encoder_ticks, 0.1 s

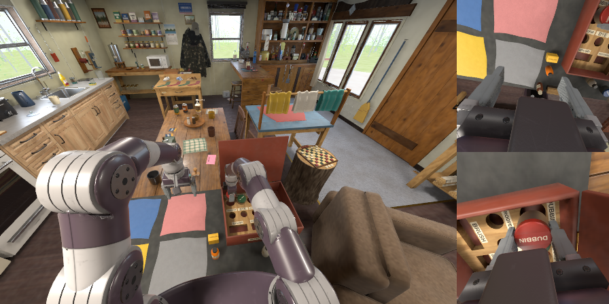R joints -10 73 -3 68 1 42 -80, 574 -97 101, 0 1 -100, 100 -1 0, 56. L joints -9 19 2 107 0 52 9, 433 132 357, 0 0 -100, 0 -100 0, 94. Torso joints 811. Base. Camera 29 -11 897, 77 -10 -63, -13 -99 0
1935,2877,2015,2819,2056,2529,1134,56,1948,2260,2075,3265,2048,2640,2148,94,811,0,0,2048

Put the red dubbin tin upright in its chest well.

1935,2886,2017,2812,2056,2524,1134,51,1948,2260,2075,3265,2048,2640,2148,94,811,0,0,2048
